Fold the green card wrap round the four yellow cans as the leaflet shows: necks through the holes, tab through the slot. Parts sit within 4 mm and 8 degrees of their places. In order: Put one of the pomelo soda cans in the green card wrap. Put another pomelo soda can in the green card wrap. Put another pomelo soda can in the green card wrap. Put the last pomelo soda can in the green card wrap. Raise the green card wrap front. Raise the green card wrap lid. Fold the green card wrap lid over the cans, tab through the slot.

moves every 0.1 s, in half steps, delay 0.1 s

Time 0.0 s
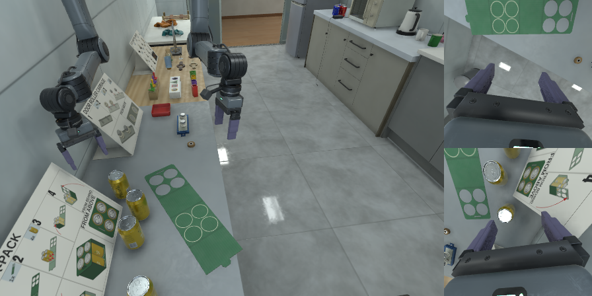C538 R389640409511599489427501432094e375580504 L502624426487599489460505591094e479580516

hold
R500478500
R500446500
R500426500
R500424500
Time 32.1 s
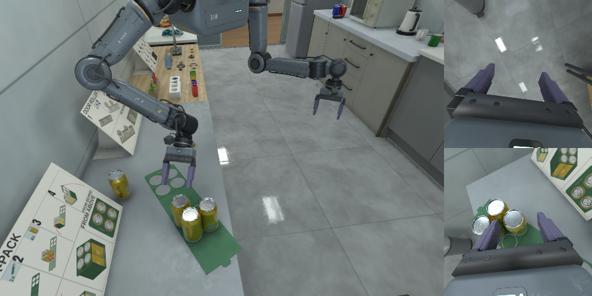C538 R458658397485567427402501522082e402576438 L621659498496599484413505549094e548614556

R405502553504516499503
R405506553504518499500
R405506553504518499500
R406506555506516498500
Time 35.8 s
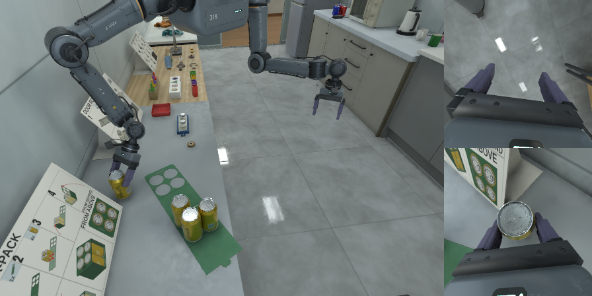C538 R396681421465575444415500553068e389556439 L621659498496599484413505549094e548614556

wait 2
R522470499500496500500
R546442497500494500500
R568440490500492500500
R583454489498488501500
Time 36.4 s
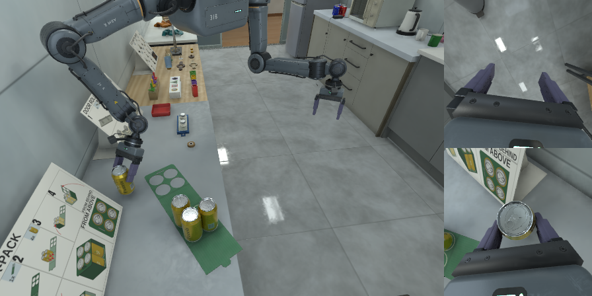C538 R401674421467575443414500550068e390552437 L621659499496599484413505549094e548614556

R593466489497486500500
R597478488499488498500
R598486483500488500500
R599492482498486501500
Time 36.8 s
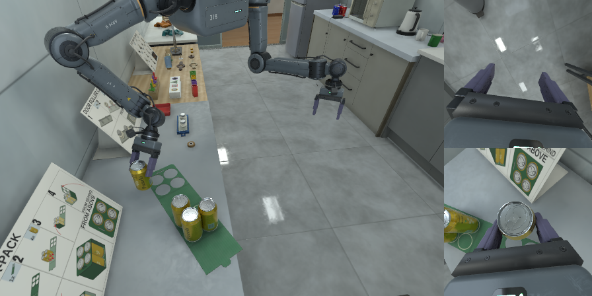C538 R424666418473575440409500541068e391555436 L621659499496599484413505549094e548614556

R599498482499486498500
R599502477499488498500
R596504471498488501500
R598508473500486500500
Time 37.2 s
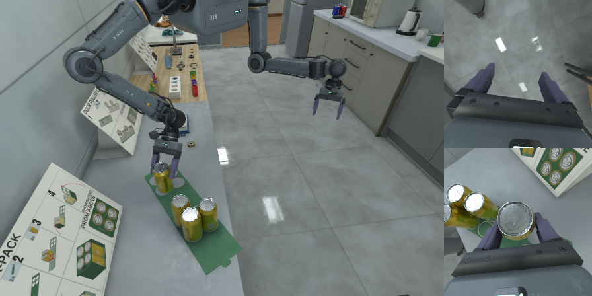C538 R446666414479575437405501532068e396569438 L621659499496599484413505549094e548614557

R598510473500486500500
R592512469500486500500
R584514468499488498500
R568516468499490498500e526538518
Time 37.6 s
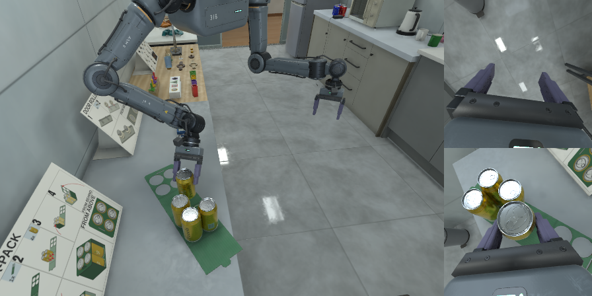C538 R467669407485575435402500522068e406581438 L621659499496599484413505549094e548614557

R547520469
R525522473500496500500
R509516483
R503506490
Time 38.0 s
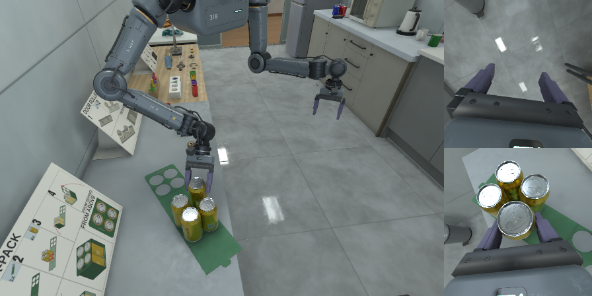C538 R476674401488575435402500518068e410588442 L621659499496599484413505549094e548614556

hold
hold
R500498500
hold
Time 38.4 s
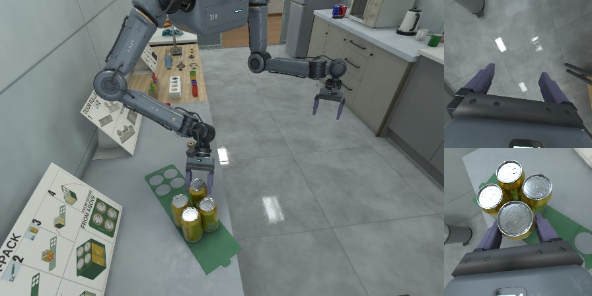C538 R477674400488575435402500518068e410588443 L621659499496599484413505549094e548614556

hold
hold
R498512491
R498524484
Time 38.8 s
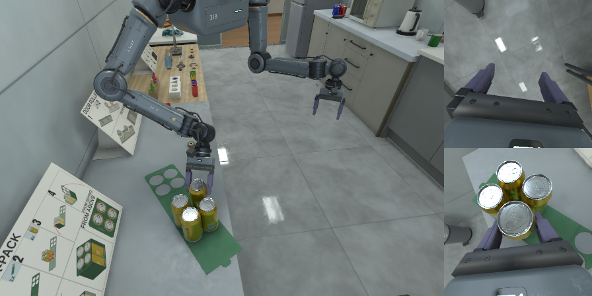C538 R477674400488575435402500518068e410588443 L621659499496599484413505549094e548614556

R497522487
R500514493
R499508496
R500506497500500500511
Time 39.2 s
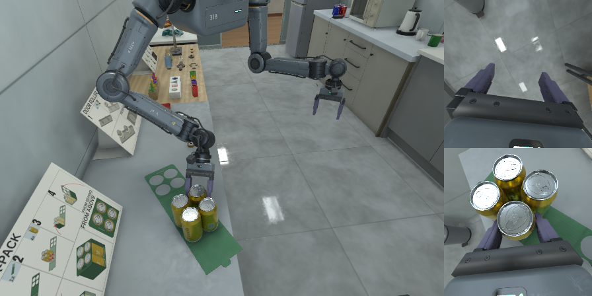C538 R476679397488575435402500518068e411591446 L621659499496599484413505549094e548614556

hold
R500500500
hold
hold
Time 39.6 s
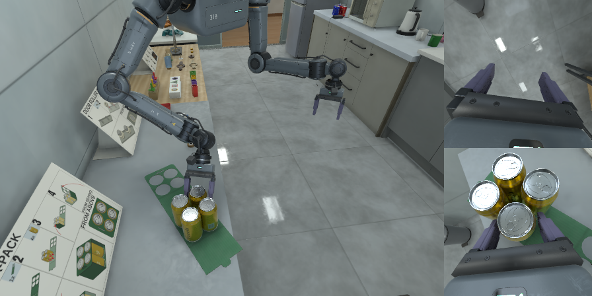C538 R476680397488575435402500518079e411591446 L621659498496599484413505549094e548614556

hold
R502466509 L513478467496522488475
R503432518 L523456435492544473460
R505418516 L525442415490554465460
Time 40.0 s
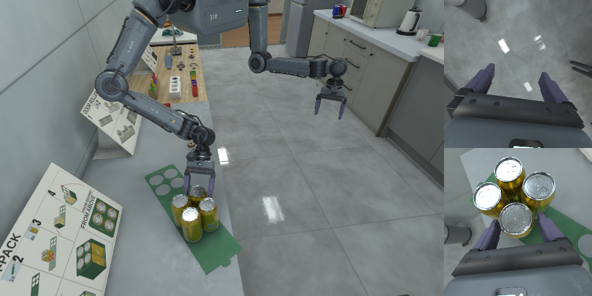C538 R477675399488575435402500518079e410590445 L623656494501598482420511559094e549614556

R504424515 L524440416490556465460
R510444503506496501500 L518444425492550470460
R515462483510490503500 L511452439495540474460
R514470479510488503500 L507458447496536475463
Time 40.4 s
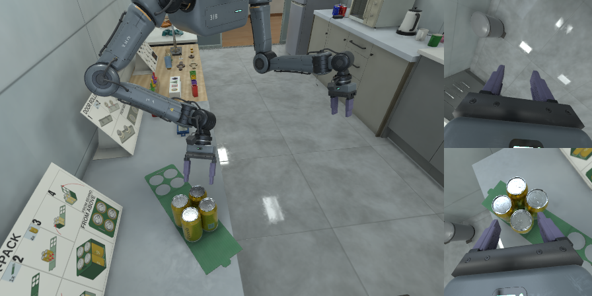C538 R479660400490576436401500515079e407582438 L627643476516595473454532583048e554613552

R518472474510488503475 L504456446496538475460
R521476461511486501500 L502448438495540471500
R515482453512486503500 L500446437497542470500
R513486452515484503500 L496442435497544467500
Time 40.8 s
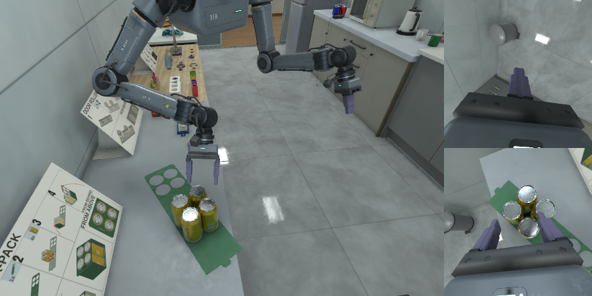C538 R483655393494582443400496505079e404592457 L628632463526590464488540591000e558611550

R522480440515480503500 L490430422495552461500
R524478436518478504478 L483418412497560454500
R526476432521476504500 L472414408498562448500
R530478434522476506500 L463412410499564446500
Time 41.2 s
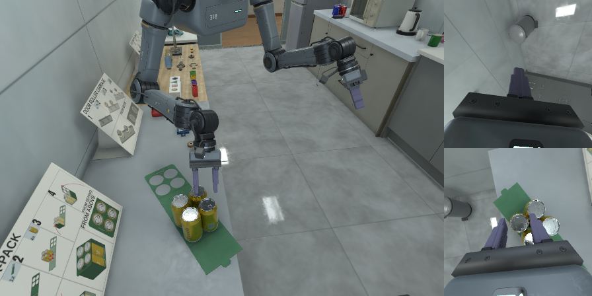C538 R487651380500589454401494489048e426610475 L624616445536579449539537584000e565609547

R528478435522476506500 L454412414499564443500
R527476434521476504500 L443414416500564442500e564468488
R528478435521476504500 L433418423501562439500e570462486
R529476432522476506500e580458398 L427420428501562436500
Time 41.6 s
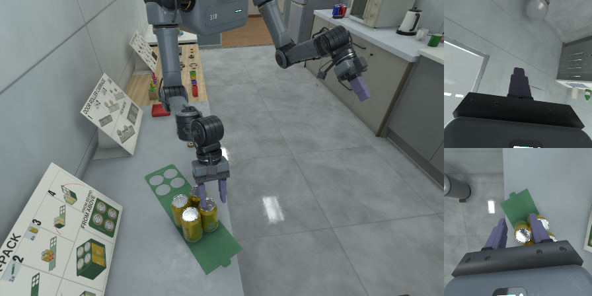C538 R493647367503595468404494471048e455613465 L615599429538564433580512558000e578603544

R527474434522476506500e566442389 L415424432500562434500
R526472432521476504500e549430389 L406428436500562432500
R527476436521476504500e533418389 L397436448501562429500
R523478442521478504500e516412397 L389444454499562427500
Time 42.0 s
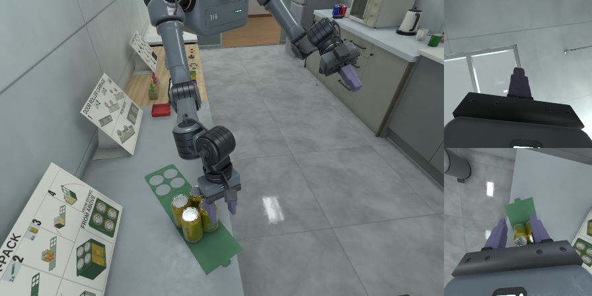C538 R500641351504599488413498450048e470601441 L594581412529545415590458510000e594591540

R512486466511486501500e505444441 L382454462498562426500
R501498492503496500500 L377464471499562423500
R499506506 L373478486499560423500
L373486492494560424500
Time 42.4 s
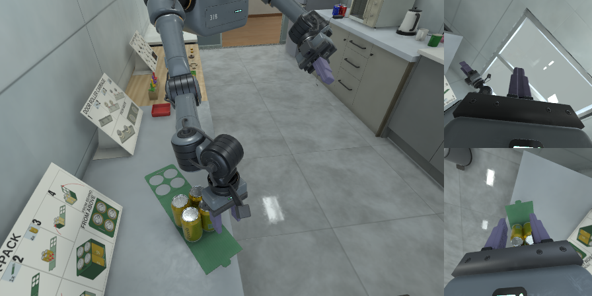C538 R502639345503600496418500443048e472588427 L567571405509533406548416475000e604577534

L376498500493562422500
L379514513493562422500
L381528523491560423500
L387538534490562425500
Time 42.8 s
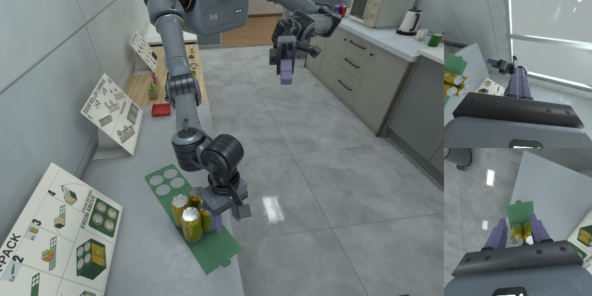C538 R502639345503600496418500443048e472588427 L543572405486530406487405472000e607565527

L396550542488564426500
L406562552488564426500
L418574563489566427500
L432582572489568430500
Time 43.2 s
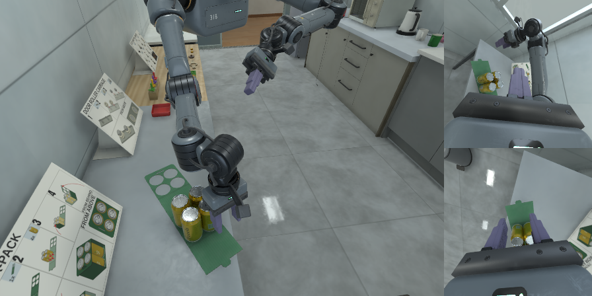C538 R502639345503600496418500443048e472589427 L518585416459539418424435506000e607555522

L447590581489570433500
L462592585489568440500
L478584580491562449500
L490576576494556456500e497464487
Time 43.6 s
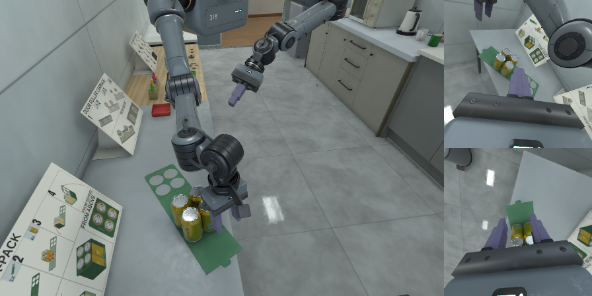C538 R502639345503600496418500443048e472589427 L507605434445557439418478553000e607547518

L499570571496552462500
L506560564498544468500
L505534536499526483500
L501510512
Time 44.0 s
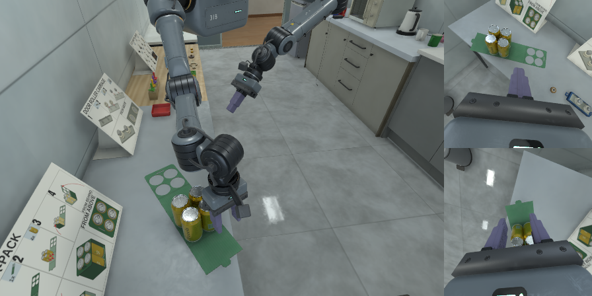C538 R502639345503600496418500443048e472589427 L507619449443570457439499580000e606541515

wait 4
L499500498
hold
L499498498
hold
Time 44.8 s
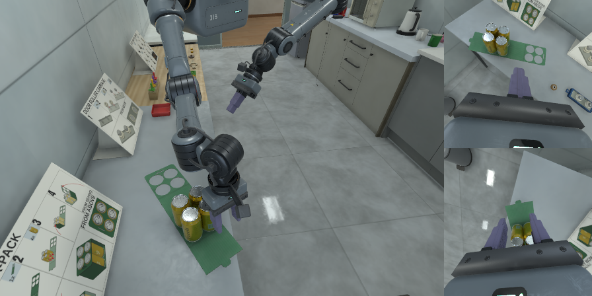C538 R502639345503600495418500443048e472589427 L507620449443571458440500580000e606540515

L500500500
hold
R500502500 L500504500
R500510500e500510500 L500512500e499508498
R500522500e500522500 L500522500e499520498
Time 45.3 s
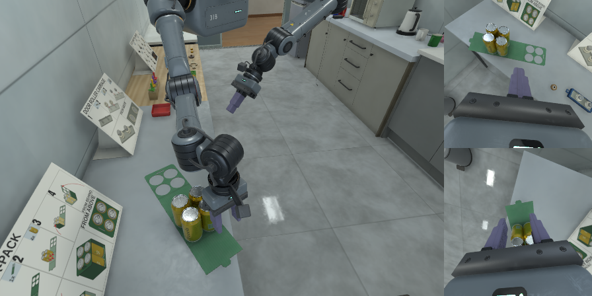C538 R502639345503600495418500443048e472589427 L507620449443571458440500580000e606540515

R500534500e500534500 L500532500e500532500
R500542500e500540500 L500540500e500540500
R500550500e497542500 L500548500e500548500
R500550500e497540500 L498550501e500548500
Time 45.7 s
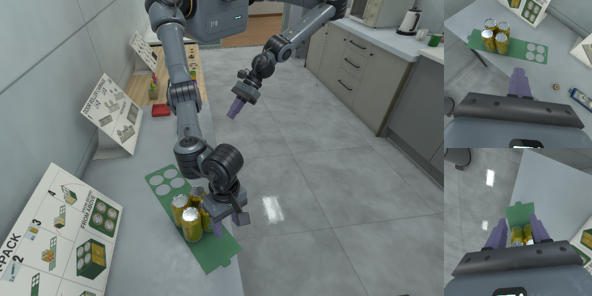C538 R502646345503600496418500443048e472596427 L507627449443571458440500580000e605547515

R500544500e497540500 L500544500e500542500
R500540500e500540500 L500540500e500540500
R500538500e501540502 L500536500e500538500
R500538500e500538500 L500538500e500538500
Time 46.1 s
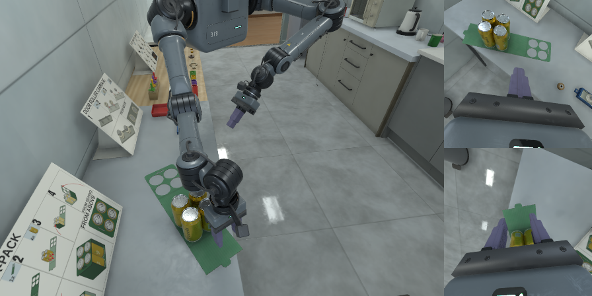C538 R502655345503600495418500443048e471605427 L507636449443571458440500580000e605557515

R501538502e500538500 L500538500e500538500
R500536500e503538500 L500536500e500538500
R500538500e500540500 L500538500e500538500
R500540500e500540500 L500540500e500540500
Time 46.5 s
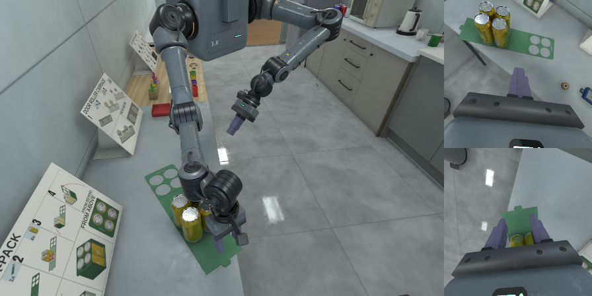C538 R502665345503600496418500443048e471613427 L507646449443571458440500580000e605566515

R500540500e500540500 L500542500e500540500
R500540500e500540500 L500540500e500540500
R500538500e500540500 L500538500e500540500
R500540500e500540500 L500538500e500540500
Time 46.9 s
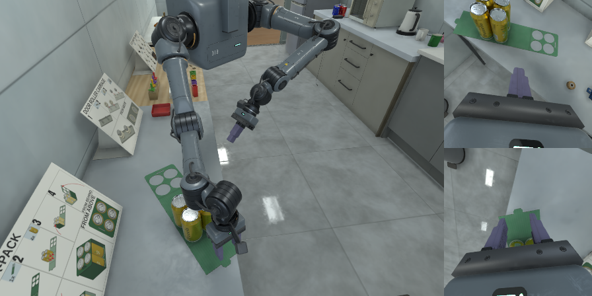C538 R502674345503600495418500443048e471622427 L507655449443571458440500580000e605575515

R500538500e500540500 L500538500e500538500
R500538500e500540500 L500538500e500538500
R500538500e500540500 L500538500e500540500
R500536500e503540500 L500534500e500536500
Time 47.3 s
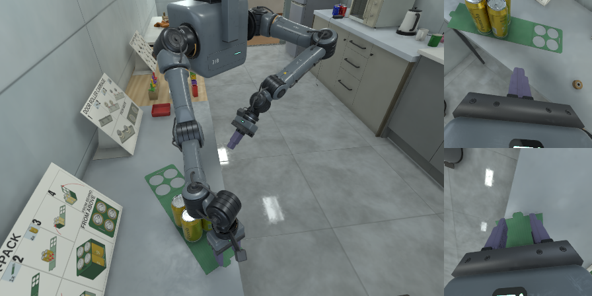C538 R502683345503600495418500443048e471631427 L507664449443571458440500580000e605583515

R500526500e506538501 L500526500e502530499
R500514500e506522501 L500516500e500518500
Le500506500
hold
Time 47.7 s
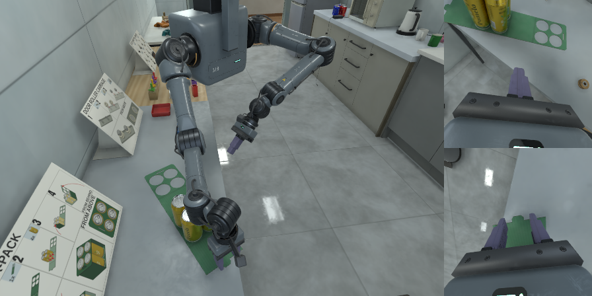C538 R502689345503600496418500443048e472639427 L507669449443571458440500580000e606590515

hold
hold
hold
R502520503 L500500500
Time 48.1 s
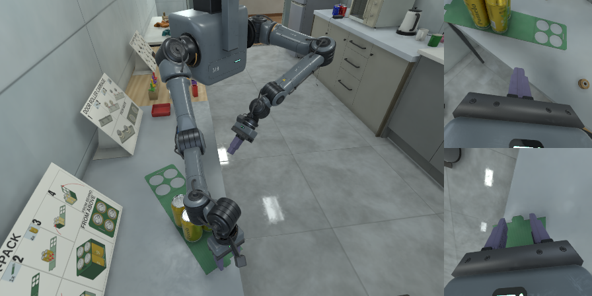C538 R502688345503600496418500443048e472639427 L507669449443571458440500580000e606590515

R504540505e485498494
R502540506
R501526502
R500512500
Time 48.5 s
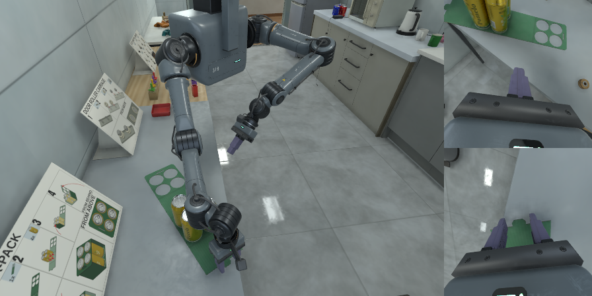C538 R503695345503600496418500443048e470638426 L507669449443571458440500580000e606590515

R500504500
hold
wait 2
Re496488488
Re490476477
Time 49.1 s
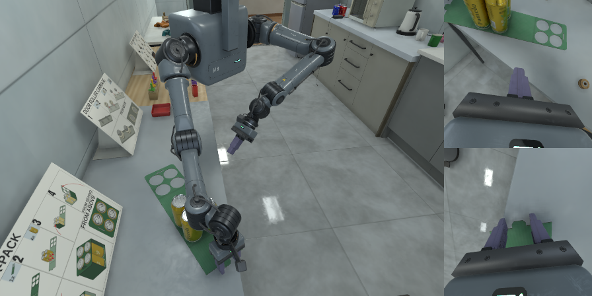C538 R503696345503600495418500443048e469639426 L507669449443571458440500580000e606590515

Re488470471
Re488468471
R500500500e488468471
Re488466471
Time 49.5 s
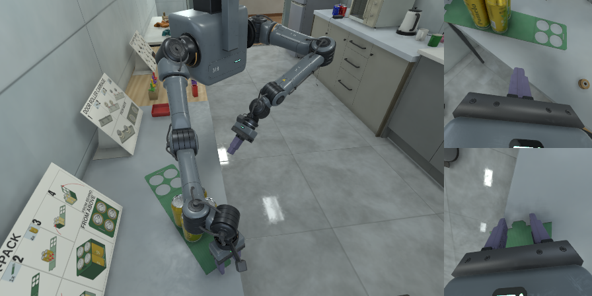C538 R503696345503600495418500443048e466633421 L507669449443571458440500580000e606590515

R500500500e490464475
Re490464477
Re493466478
Re495470481
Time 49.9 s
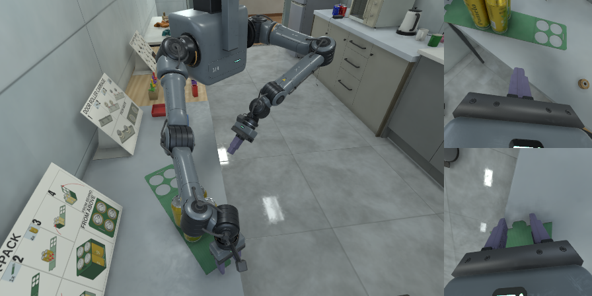C538 R503696345503600495418500443048e463625415 L507669449443571458440500580000e606590515

Re498472484
Re498472484
Re499474486
Re500474487
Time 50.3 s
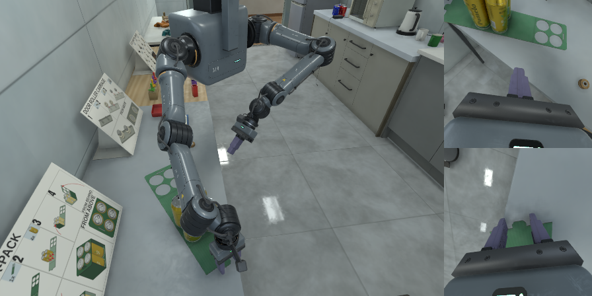C538 R503696345503600495418500443048e462619411 L507669449443571458440500580000e606590515

Re500474487
Re501478489
Re503478490
Re503478490
